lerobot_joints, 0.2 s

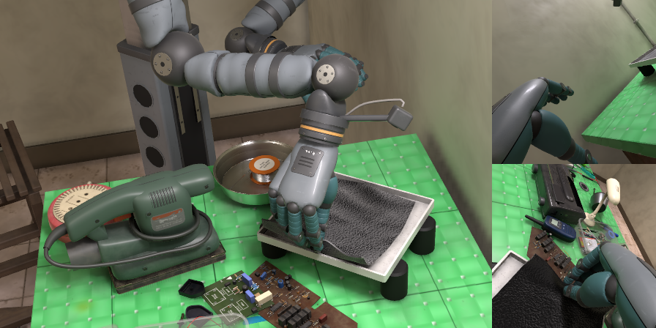R joints 25 12 -12 77 -21 -99 87, 470 -308 87, 0 0 -100, 10 -99 0, 0, tips 15 39 125, 22 53 126, 4 50 127, -12 47 122, -28 49 110. L joints 14 22 -108 90 -73 -100 116, 287 30 70, 75 0 -66, -66 0 -75, 96, tips 15 12 123, 21 -106 124, 4 -106 125, -13 -107 122, -28 -104 102. Torso joints 794. Camera 965 -996 841, -53 61 -59, 79 60 -10
{"right_j1.pos": 24.7, "right_j2.pos": 12.4, "right_j3.pos": -12.3, "right_j4.pos": 76.9, "right_j5.pos": -21.2, "right_j6.pos": -98.8, "right_j7.pos": 87.3, "right_grip.pos": 0, "right_thumb_x.pos": 15.4, "right_thumb_y.pos": 39.5, "right_thumb_z.pos": 125.4, "right_index_x.pos": 22.0, "right_index_y.pos": 53.1, "right_index_z.pos": 126.1, "right_middle_x.pos": 3.9, "right_middle_y.pos": 50.3, "right_middle_z.pos": 127.0, "right_ring_x.pos": -12.3, "right_ring_y.pos": 46.7, "right_ring_z.pos": 122.0, "right_little_x.pos": -27.9, "right_little_y.pos": 49.3, "right_little_z.pos": 109.7, "left_j1.pos": 14.3, "left_j2.pos": 21.5, "left_j3.pos": -107.5, "left_j4.pos": 90.1, "left_j5.pos": -73.0, "left_j6.pos": -99.9, "left_j7.pos": 115.6, "left_grip.pos": 100, "left_thumb_x.pos": 15.0, "left_thumb_y.pos": 12.0, "left_thumb_z.pos": 123.1, "left_index_x.pos": 21.1, "left_index_y.pos": -105.7, "left_index_z.pos": 124.2, "left_middle_x.pos": 4.0, "left_middle_y.pos": -106.2, "left_middle_z.pos": 125.3, "left_ring_x.pos": -12.6, "left_ring_y.pos": -106.9, "left_ring_z.pos": 121.5, "left_little_x.pos": -28.1, "left_little_y.pos": -104.4, "left_little_z.pos": 102.2, "t1.pos": 793.7}

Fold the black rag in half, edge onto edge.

{"right_j1.pos": 24.4, "right_j2.pos": 10.7, "right_j3.pos": -13.6, "right_j4.pos": 80.1, "right_j5.pos": -23.0, "right_j6.pos": -102.2, "right_j7.pos": 87.7, "right_grip.pos": 0, "right_thumb_x.pos": 16.1, "right_thumb_y.pos": 58.3, "right_thumb_z.pos": 118.8, "right_index_x.pos": 20.7, "right_index_y.pos": 42.8, "right_index_z.pos": 122.1, "right_middle_x.pos": 4.6, "right_middle_y.pos": 42.8, "right_middle_z.pos": 123.0, "right_ring_x.pos": -12.3, "right_ring_y.pos": 46.6, "right_ring_z.pos": 122.0, "right_little_x.pos": -27.8, "right_little_y.pos": 50.1, "right_little_z.pos": 109.6, "left_j1.pos": 14.3, "left_j2.pos": 21.5, "left_j3.pos": -107.6, "left_j4.pos": 90.1, "left_j5.pos": -73.0, "left_j6.pos": -99.9, "left_j7.pos": 115.5, "left_grip.pos": 100, "left_thumb_x.pos": 15.0, "left_thumb_y.pos": 12.0, "left_thumb_z.pos": 123.1, "left_index_x.pos": 21.1, "left_index_y.pos": -105.6, "left_index_z.pos": 124.2, "left_middle_x.pos": 4.0, "left_middle_y.pos": -106.2, "left_middle_z.pos": 125.3, "left_ring_x.pos": -12.6, "left_ring_y.pos": -106.9, "left_ring_z.pos": 121.5, "left_little_x.pos": -28.1, "left_little_y.pos": -104.4, "left_little_z.pos": 102.2, "t1.pos": 793.7}
